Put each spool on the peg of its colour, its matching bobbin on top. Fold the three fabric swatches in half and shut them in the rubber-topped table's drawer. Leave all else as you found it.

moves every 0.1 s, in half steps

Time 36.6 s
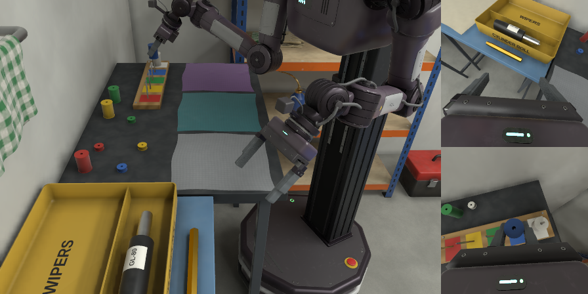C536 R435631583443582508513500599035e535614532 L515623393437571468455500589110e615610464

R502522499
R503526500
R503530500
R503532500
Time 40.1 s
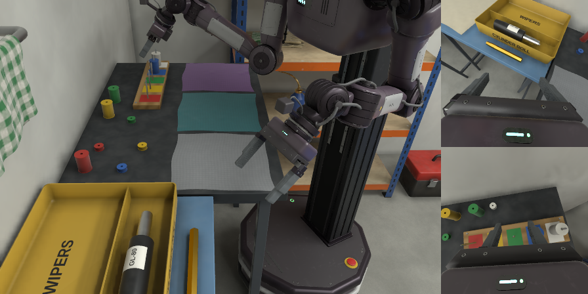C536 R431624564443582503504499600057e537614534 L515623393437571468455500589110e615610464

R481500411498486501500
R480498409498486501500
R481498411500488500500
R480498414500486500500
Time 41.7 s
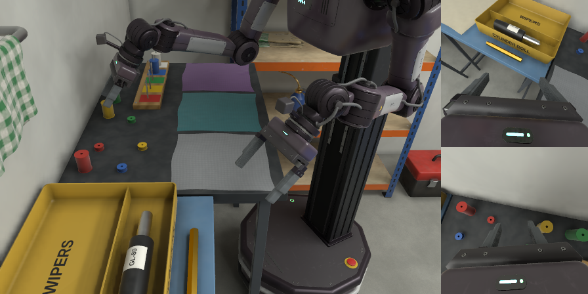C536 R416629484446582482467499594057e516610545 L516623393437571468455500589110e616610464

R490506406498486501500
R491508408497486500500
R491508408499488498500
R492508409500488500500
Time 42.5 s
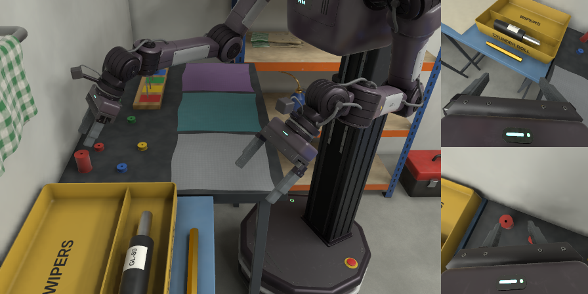C536 R412636446450582473452500588057e502599526 L516623393437571468455500589110e616610464

R491550456
R490568480
R493556498
R498530501
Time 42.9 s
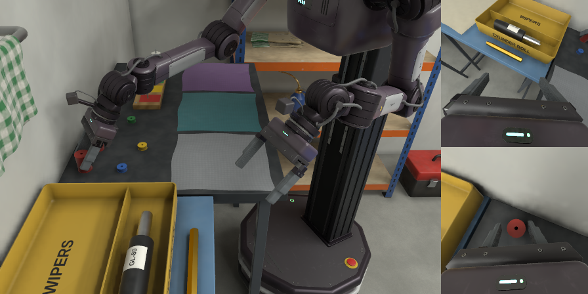C536 R409648439450582472450500587057e499595520 L516623393437571468455500589110e616610464

R501512504
hold
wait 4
R502498503
hold
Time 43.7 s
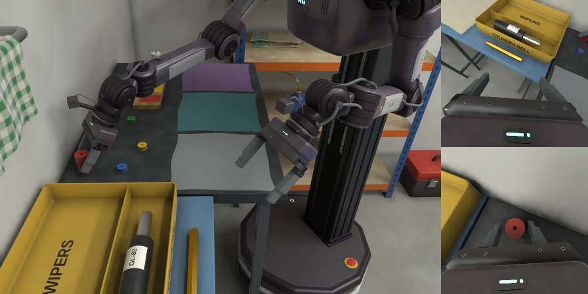C536 R409650439450582472450500587057e499595520 L516623393437571468455500589110e616610464

hold
hold
R501498502500500500497
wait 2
R502498503
R502498503498500501497
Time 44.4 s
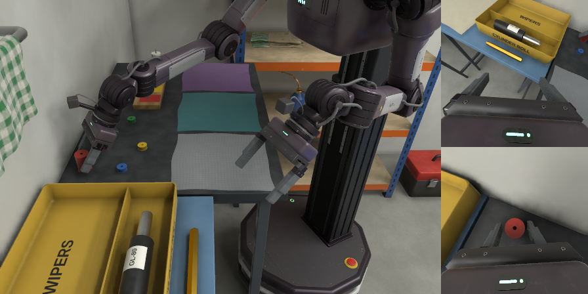C536 R409650439450582472450500587054e500595520 L516623393437571468455500589110e616610464

hold
R501498502500500500497
hold
R501498502500500500497
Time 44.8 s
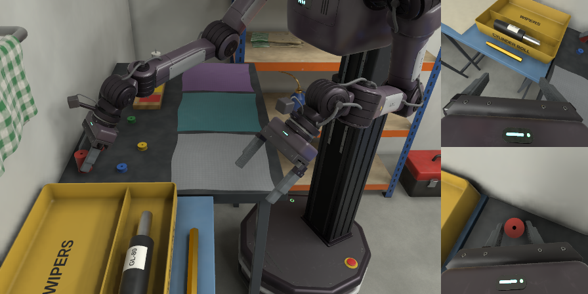C536 R409650440450582471450500587048e500595520 L516623393437571468455500589110e616610464

hold
R501498502500500500497
hold
R503496500500500500497
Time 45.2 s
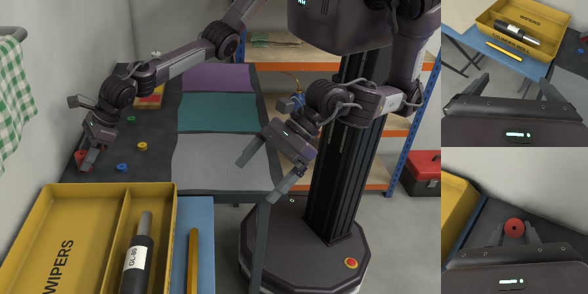C536 R409650440450582471450500587042e500595520 L516623393437571468455500589110e616610464

hold
R501498502500500500497
hold
R501498502500500500497
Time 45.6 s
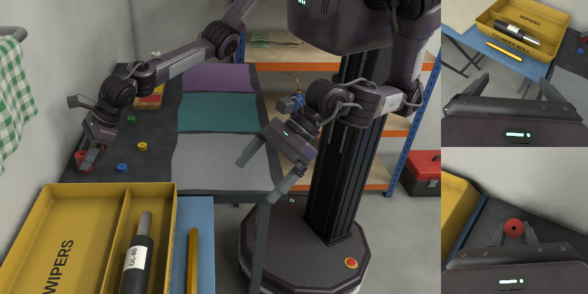C536 R409650439450582472450500587034e499595520 L516623393437571468455500589110e616610464

hold
R502498503498500501497
hold
R502498503500500500500
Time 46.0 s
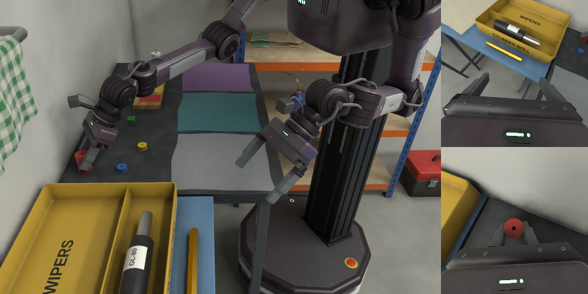C536 R409650440450582471450500587034e500595520 L516623393437571468455500589110e616610464

hold
hold
R505456506e494500512
R511418514
R516420536500504500500
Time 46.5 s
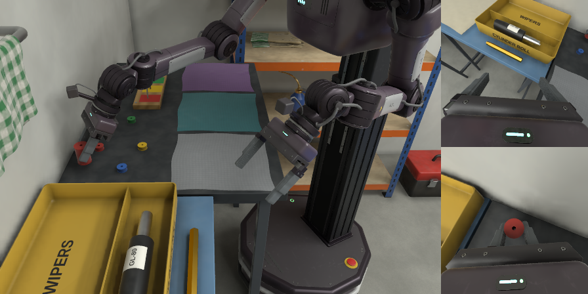C536 R410642441450582471450500587034e500596523 L515623393437571468455500589110e616610464

R519444556500506500500
R518456565500508500500
R516458566500510500500
R518458565500510500500
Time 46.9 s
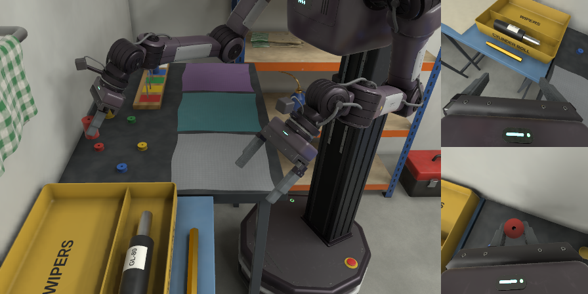C536 R414631454449582474455500589034e504602532 L516623393437571468455500589110e616610464

R519462566500510500500
R521472575500510500500
R524484585502512499500
R526492591502514499500
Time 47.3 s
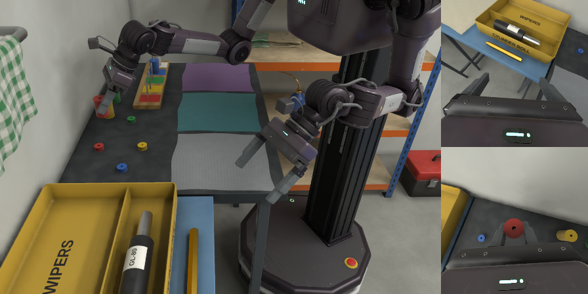C536 R419625470447582479463500593034e511608539 L516623393437571468455500589110e615610464

R528492590500512500500
R528492590501512502500
R526492589501514502500
R526492589500514500500
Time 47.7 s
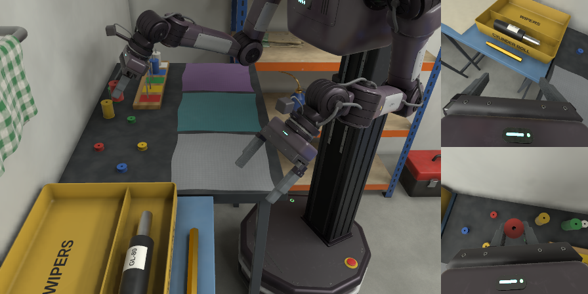C536 R424623490445582484472500596034e522612548 L516623393437571468455500589110e615610464

R526492589500512500500
R529492589500512500500
R528492587502514499500
R530498581502512499500
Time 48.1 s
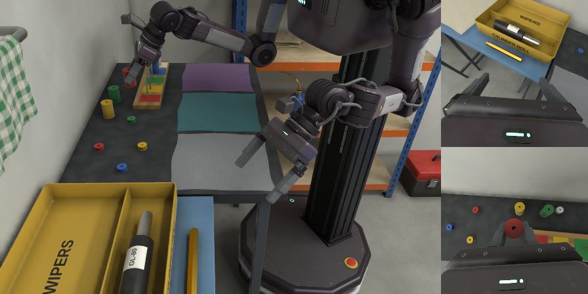C536 R430622509444582489481500598034e534614551 L516623393437571468455500589110e615610464

R531504575500508500500
R533506571500506500500
R532506566500506500500
R517504550
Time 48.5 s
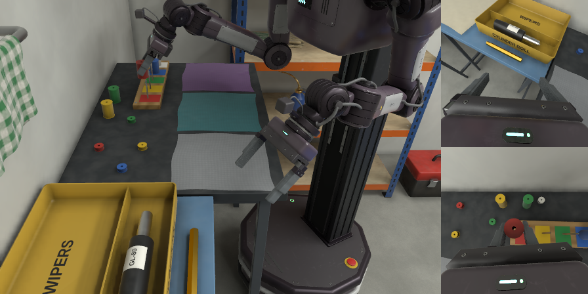C536 R437623525443582492487500599034e547615548 L516623393437571468455500589110e615610464

R500504533
R495502517503502500500
hold
hold
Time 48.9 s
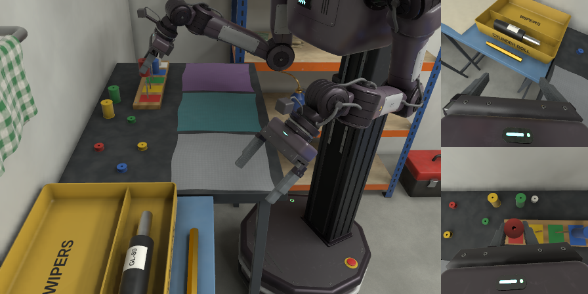C536 R436624530443582493487499599034e548615547 L515623393437571468455500589110e615610464

hold
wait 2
R502498499
hold
hold
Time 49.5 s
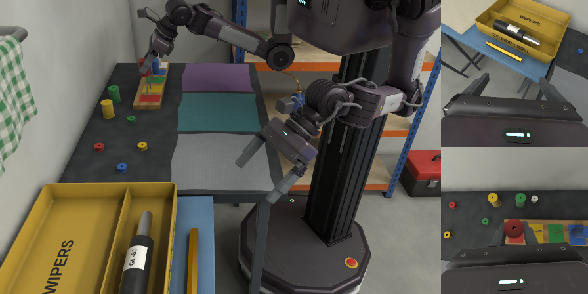C536 R436624530443582494488499599034e548615547 L515623393437571468455500589110e615610464

R504504499498500501500
R504512499
R503514500
R502512499
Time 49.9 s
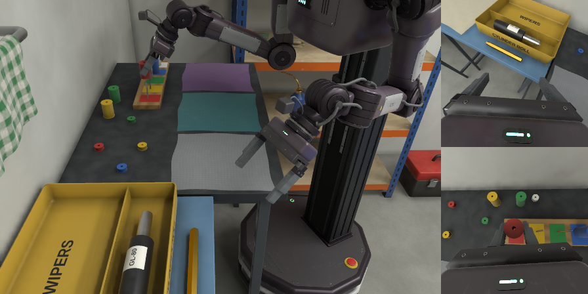C536 R437626529443582493488500599034e549615548 L516623393437571468455500589110e615610464

R502510499
R503506500
R503506500
R503506500
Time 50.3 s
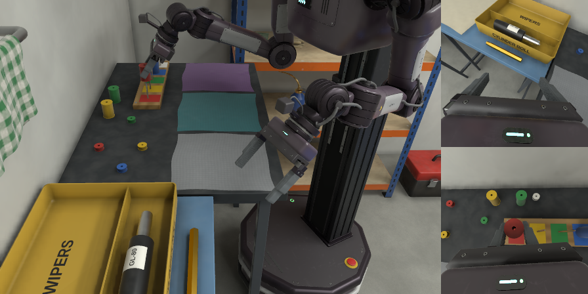C536 R437628529443582493488500599034e550615550 L515623393437571468455500589110e615610464

R501508502
R501512502
R502518499
R502522499
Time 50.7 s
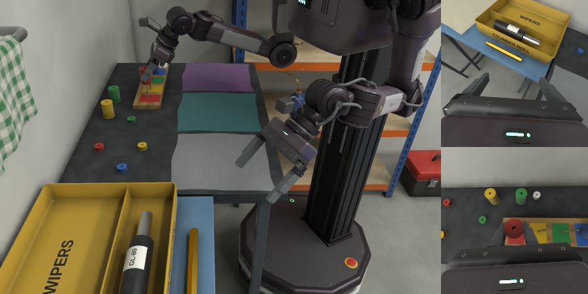C536 R436631529443582493488500599034e551615552 L516623393437571468455500589110e615610464

R503528500
R503530500
R503530500
R503532500
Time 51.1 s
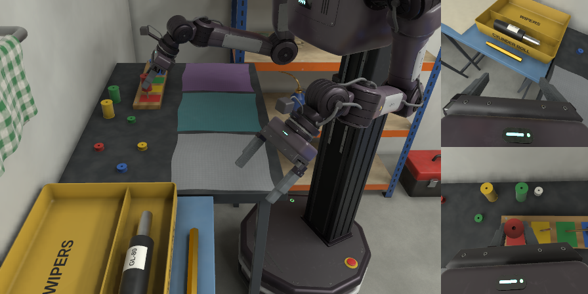C536 R437638529443582493488500599034e552614557 L515623393437571468455500589110e615610464

R502528499
R502524499
R503518500
R503512500
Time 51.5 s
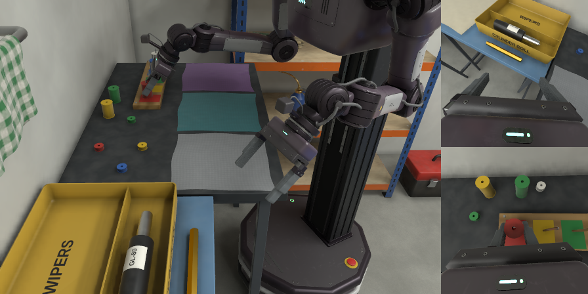C536 R436644529443582493488500599034e553613560 L515623393437571468455500589110e615610464

R502506499
R502502499
hold
hold
hold
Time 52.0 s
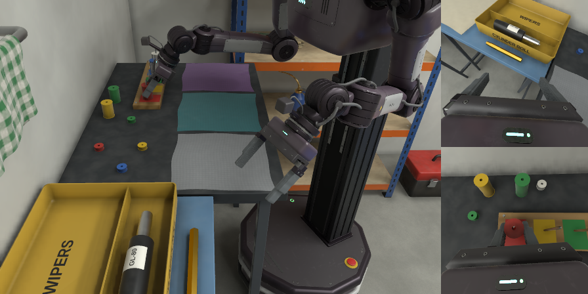C536 R436645529443582493488500599034e553613561 L515623393437571468455500589110e615610464

R503500500499500498519
hold
R502498499
hold
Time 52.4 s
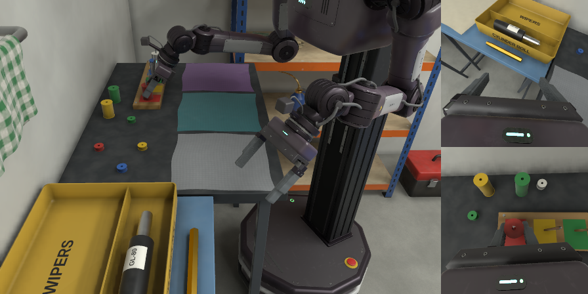C536 R436645529444582493488500599034e553614560 L515623393437571468455500589110e615610464

hold
hold
hold
hold
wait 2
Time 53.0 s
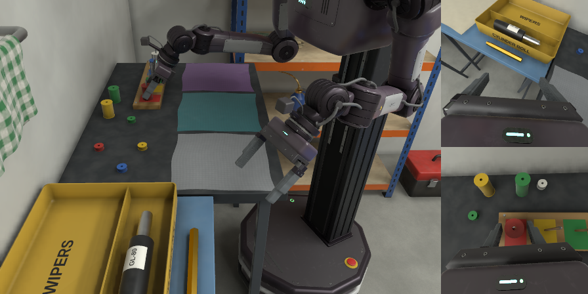C536 R436645529444582493488501599053e553614560 L516623393437571468455500589110e615610464

R506474501501500502500
R508452501
R508444501
R506442498
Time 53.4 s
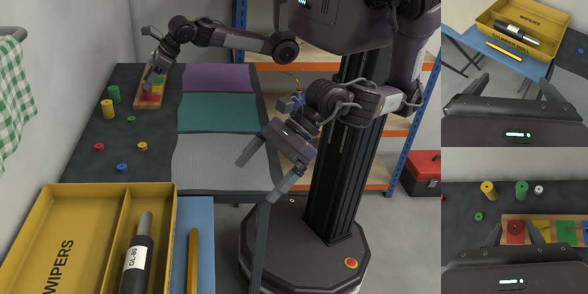C536 R438636529443582493488500599053e553614557 L516623393437571468455500589110e615610464

R487436487
R468436472498502501503
R450464453500504500500
R440496440500506500500
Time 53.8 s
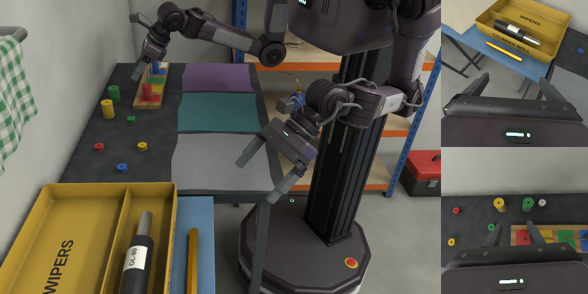C536 R429626521443582494490500599053e541615553 L516623393437571468455500589110e615610464

R436510438
R439514439501504502500
R449526454
R457538475
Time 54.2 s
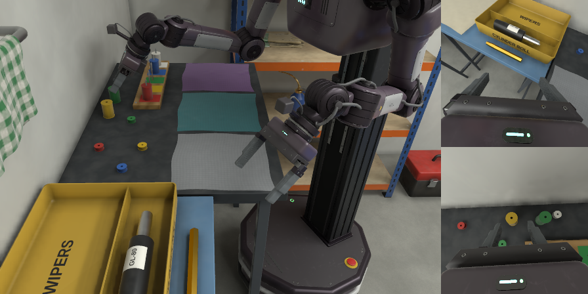C536 R416631510443582497493499600056e523611557 L515623393437571468455500589110e615610464

R463544486
R464548490
R471562492498500501500e478492502
R479572496e485494507
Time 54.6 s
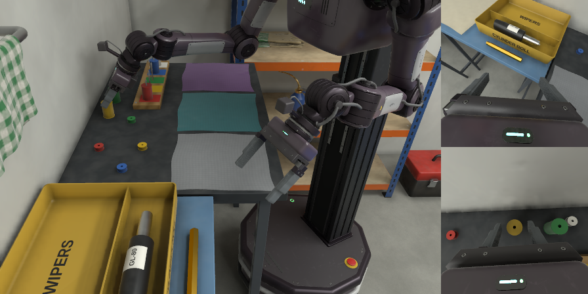C536 R409644508442582496493499600056e518610557 L515623393437571468455500589110e616610464

R492556499e492496503
R500530500e498498501
R504510502
hold
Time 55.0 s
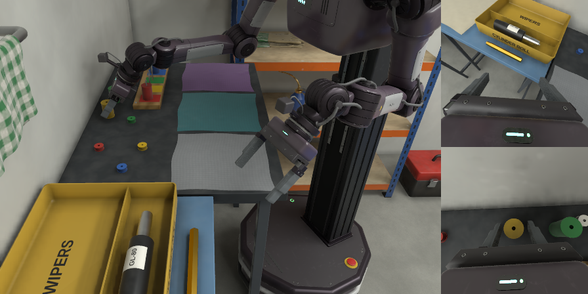C536 R408650508442581496493500600056e517609557 L516623393437571468455500589110e616610464

hold
R502498499
R502498499500500500497
hold
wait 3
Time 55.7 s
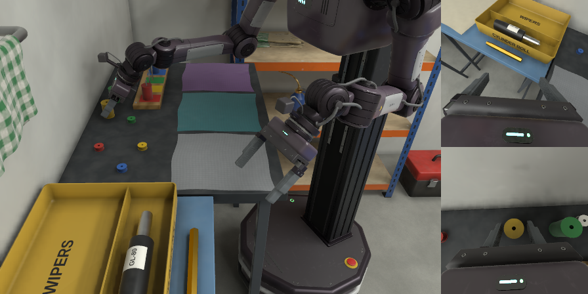C536 R408650508442582496493500600053e517609557 L515623393437571468455500589110e616610464

R503498500500500500497
hold
R503498500500500500497
hold
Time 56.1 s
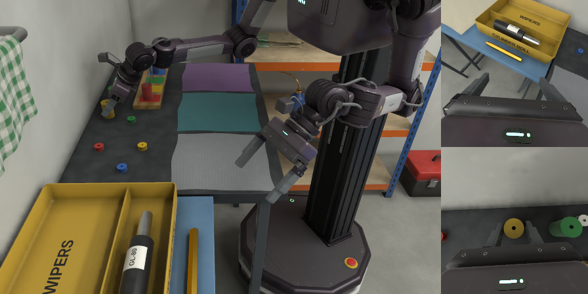C536 R408650508442582496493500600047e517609557 L515623393437571468455500589110e616610464

R502498499500500500497
hold
R503498500500500500497
hold
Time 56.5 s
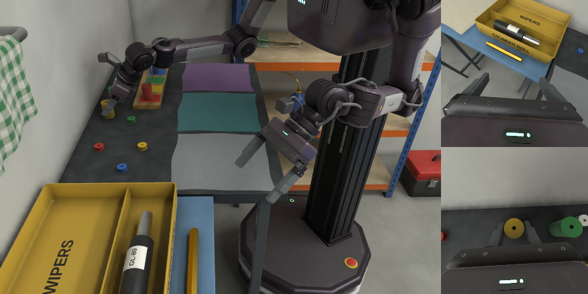C536 R408650508443582496493500600041e517609557 L515623393437571468455500589110e616610464

R501498502500500500497
hold
R502498499500500500497
hold
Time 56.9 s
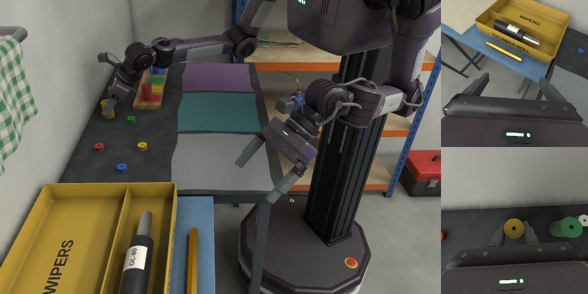C536 R408650508443582496493500600036e517609557 L515623393437571468455500589110e616610464

R503498500498500501497
hold
R503498500500500500497
hold
R502498499500500500497
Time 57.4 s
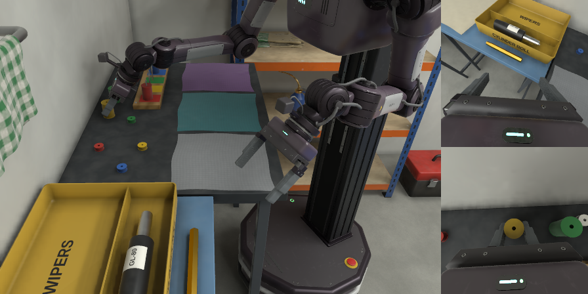C536 R408650508443582496493500600035e518609557 L515623393437571468455500589110e616610464

hold
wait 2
R503474500
R504452502
R506442501
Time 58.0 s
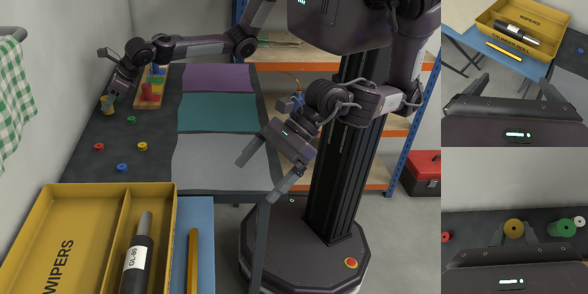C536 R408645508442582495493500600035e518609557 L515623393437571468455500589110e616610464

R508444501
R517438515
R525434529502500499500
R528430536
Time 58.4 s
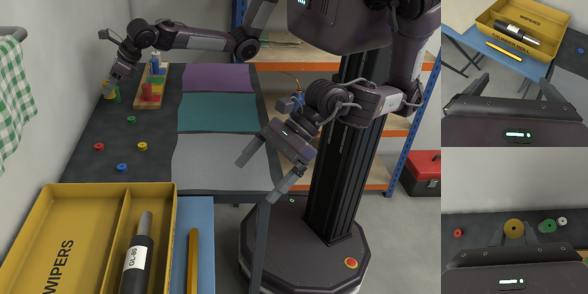C536 R411632511443582496492500600035e520611555 L515623393437571468455500589110e616610464

R530434538
R538458549501502502500
R545482561
R549494566500504500500
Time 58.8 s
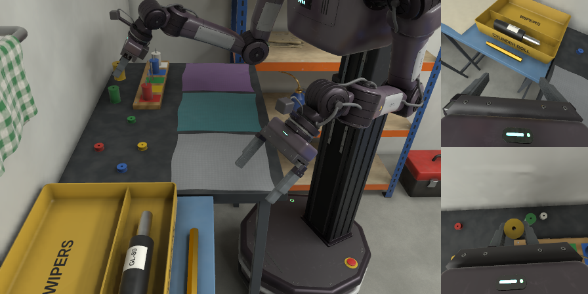C536 R419623522442582496493499600035e529613553 L515623393437571468455500589110e616610464

R549494566
R548494567500504500500
R548494564
R551502562
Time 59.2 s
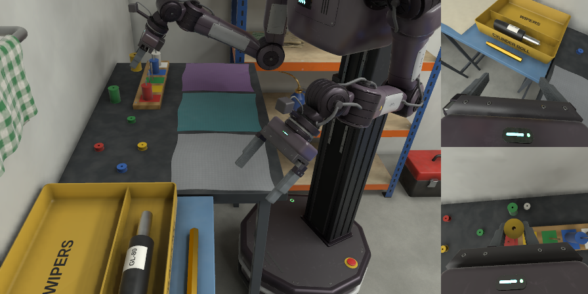C536 R430621537442582497496500600035e542615546 L516623393437571468455500589110e615610464

R550510557
R529510546
R506506531
R497502515
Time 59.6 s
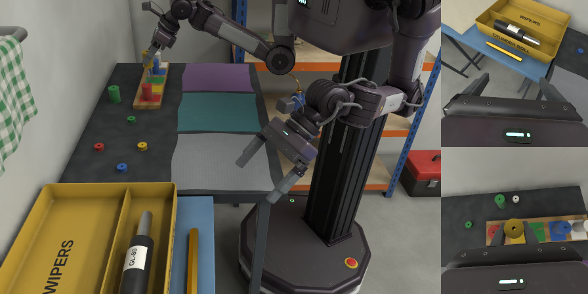C536 R436624547442582497496500600035e548615536 L516623393437571468455500589110e615610464

hold
hold
hold
R503498500
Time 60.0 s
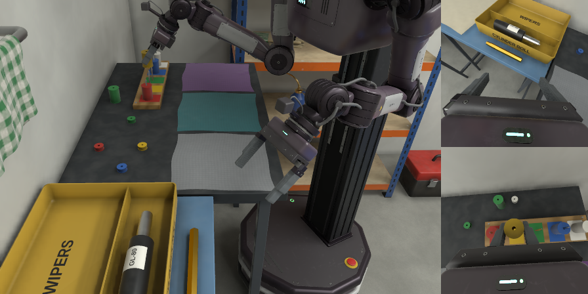C536 R436624547442582498496500600035e548615536 L516623393437571468455500589110e615610464

hold
R503504500
R503512500500502500500
R503514500
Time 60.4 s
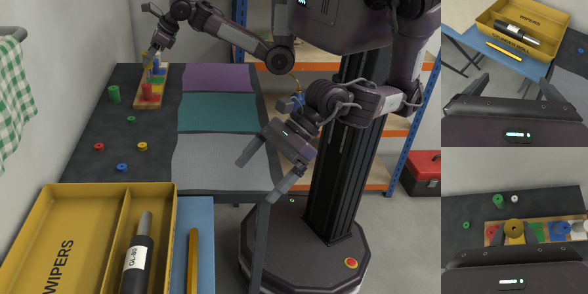C536 R436625547442582498496500600035e549615538 L515623393437571468455500589110e615610464

R504512502
R503510500
R500508500
R500506500
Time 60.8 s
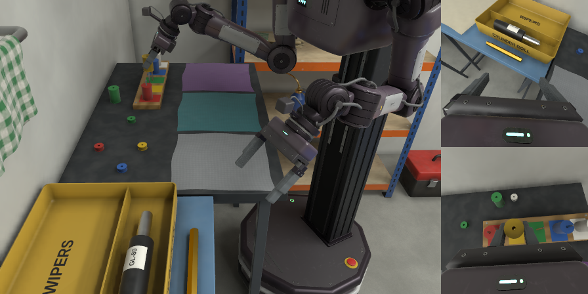C536 R436628547442582498497500600035e550615540 L516623393437571468455500589110e615610464

R503506500
R503508500
R503510500
R503514500
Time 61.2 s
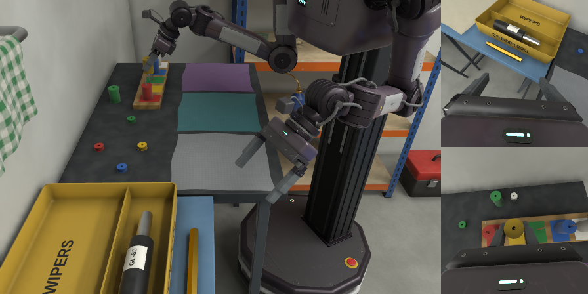C536 R436630547442582498497500600035e551615541 L516623393437571468455500589110e615610464

R503518500
R501524502
R501528502
R503530500
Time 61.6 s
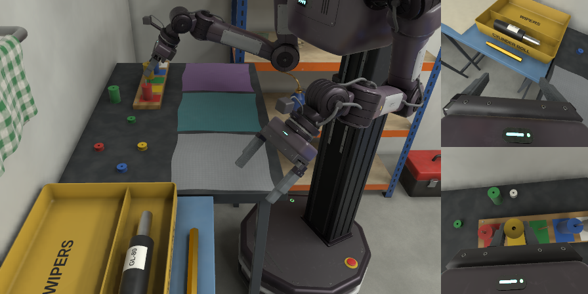C536 R436635547442582498497500600035e553615545 L516623393437571468455500589110e615610464

R503532500e507500528
R502530499500500500500e504500528
R503528500e505498519
R501520502e503496513
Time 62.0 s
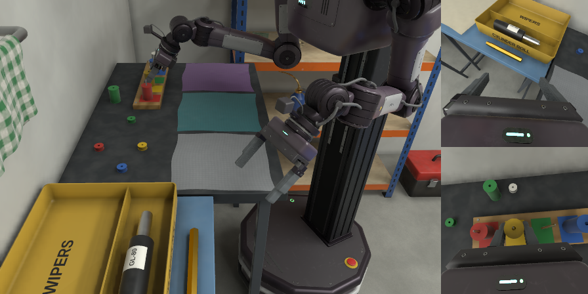C536 R436643548443582498497500600035e555615550 L515623393437571468455500589110e615611464

R502516499
R503510500
R503504500
hold
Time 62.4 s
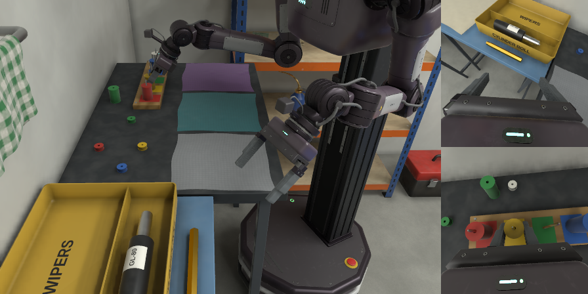C536 R436645548443582498497500600035e556614552 L516623393437571468455500589110e615610464

hold
hold
R502498499500500500516
hold
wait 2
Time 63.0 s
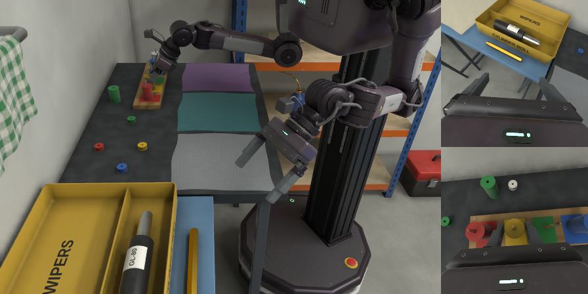C536 R436645547443582498497500600051e556614552 L516623393437571468455500589110e615610464

hold
hold
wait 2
R504476502
R506452501
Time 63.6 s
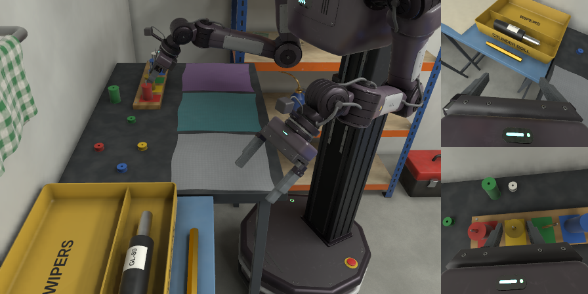C536 R436642548443582498497500600051e556615551 L515623393437571468455500589110e615610464

R506442501500498500500
R504442499
R489434493500496497500
R470432485501492494500
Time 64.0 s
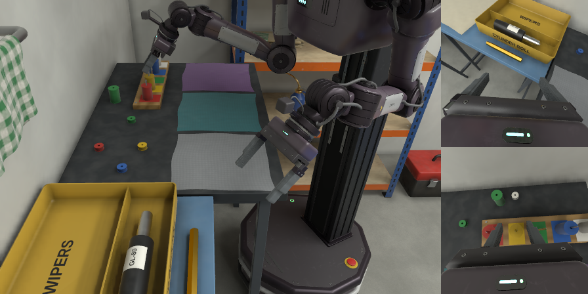C536 R434628546444583497494500600051e550615540 L516623393437571468455500589110e615610464

R447458471500486490500
R431490458500480484500
R423504454504478482500
R427510456505478483500
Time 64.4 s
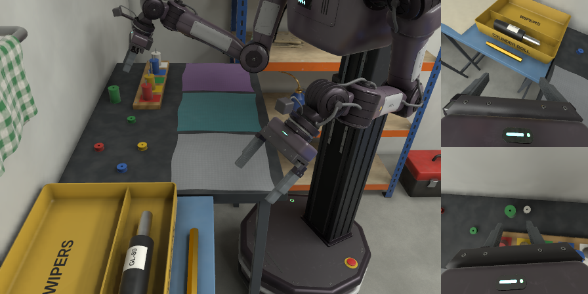C536 R419626537455589491479500598051e527613534 L515623393437571468455500589110e615610464

R448524470503486490500
R468540485
R477548490
R478552492
